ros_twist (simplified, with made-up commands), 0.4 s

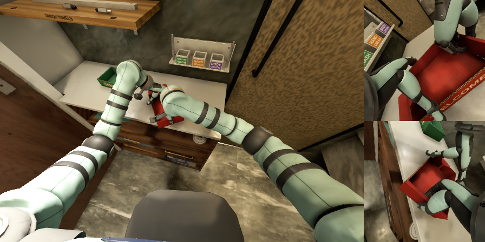R 468 77 820, -20 -8 -98, 91 35 -22, 0, tips 13 33 103, 14 46 102, 5 41 57. L 577 130 832, -2 3 -100, -41 91 4, 81, tips 13 30 90, 18 -110 90, 4 -108 93. Base. Camera 177 5 1284, 54 4 -84, 6 -100 -1

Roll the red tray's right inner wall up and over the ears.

right_twist: {linear: {x: -0.003, y: 0.000, z: 0.023}, angular: {x: 0.13, y: -0.33, z: 0.00}}
right_gripper: {position: 0.000}
right_thumb: {thumb_x: -0.010, thumb_y: -0.073, thumb_z: 0.040}
right_index: {index_x: -0.005, index_y: 0.034, index_z: 0.015}
right_middle: {middle_x: 0.000, middle_y: 0.003, middle_z: 0.002}
left_twist: {linear: {x: 0.000, y: 0.000, z: 0.000}, angular: {x: 0.00, y: 0.00, z: 0.00}}
left_gripper: {position: 0.081}
left_thumb: {thumb_x: 0.000, thumb_y: 0.000, thumb_z: 0.000}
left_index: {index_x: 0.000, index_y: 0.000, index_z: 0.000}
left_middle: {middle_x: 0.000, middle_y: 0.000, middle_z: 0.000}
cmd_vel: {linear: {x: 0.000, y: 0.000}, angular: {z: 0.000}}
